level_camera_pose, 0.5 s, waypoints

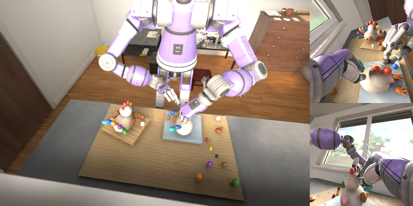R 119 580 564, 56 41 -72, -9 -83 -55, 1, tips 15 35 124, 16 59 126, 6 44 66, -10 41 59. L 147 590 470, 1 99 12, 93 -6 37, 0, tips 15 -36 124, 16 -58 126, 6 -44 74, -10 -40 66. Base. Camera 728, 0 72 70, 100 0 0
R530645391556541428491417445001t500500500i500500500m500500500r500500500 L537648367501599512593494537000t500500500i500500500m500500500r500500500 B500500500

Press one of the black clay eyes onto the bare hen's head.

R531646390555541427491416446000t501506498i501493498 L537650367t500500501
